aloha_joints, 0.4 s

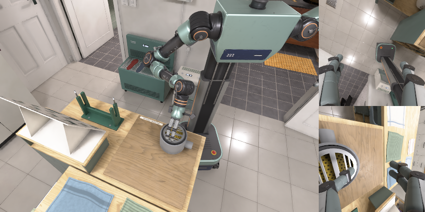R joints -23 41 138 11 -80 53, 413 -356 204, 56 -20 -80, 73 -33 60, 80, tips 0 -49 145, 12 48 146, -12 48 146. L joints 12 121 139 -59 76 -49, 314 326 446, 0 0 -100, 0 -100 0, 126, tips 0 75 145, 12 -74 147, -12 -74 147. Torso joints 843. Camera 845 -447 915, -65 3 -76, 2 100 2
[0.214, 2.118, 2.420, -1.035, 1.328, -0.849, 1.00, 0.000, 0.075, 0.145, 0.012, -0.074, 0.147, -0.012, -0.074, 0.147, -0.410, 0.715, 2.401, 0.185, -1.389, 0.917, 0.63, 0.000, -0.049, 0.145, 0.012, 0.048, 0.146, -0.012, 0.048, 0.146, 0.843]

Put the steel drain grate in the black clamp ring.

[0.215, 2.117, 2.420, -1.035, 1.329, -0.849, 1.00, 0.000, 0.075, 0.145, 0.012, -0.074, 0.147, -0.012, -0.074, 0.147, -0.442, 0.664, 2.383, -0.001, -1.227, 0.928, 0.63, 0.000, -0.049, 0.145, 0.012, 0.048, 0.146, -0.012, 0.048, 0.146, 0.843]
